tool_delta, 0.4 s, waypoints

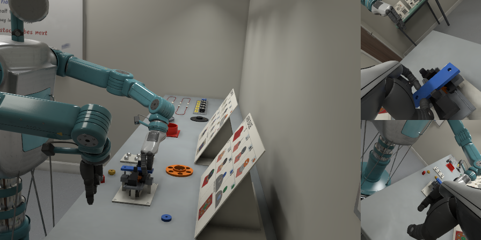R -182 390 780, 0 100 0, -7 0 100, 20, tips 15 22 124, 15 72 126, 7 43 74. L -77 458 1086, -2 100 0, 12 0 99, 12, tips 18 -28 107, 18 -65 108, 6 -45 63. Base. Camera 533, 2 24 97, 100 -7 0

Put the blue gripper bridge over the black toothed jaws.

R500500500500500500499t500500500i500500500m500501500 L499497506501501501488t500496497i501507497m500500500 B500500500
